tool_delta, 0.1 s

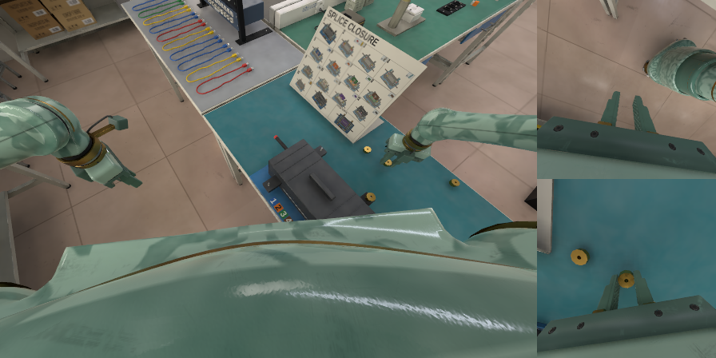R 439 577 321, 0 100 1, 93 1 -36, 25. L -358 431 190, 1 100 1, 72 0 -69, 24. Base. Camera 614, 0 92 40, 100 0 0

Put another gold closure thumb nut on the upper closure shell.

R500500459500500500490 L500500500 B500500500
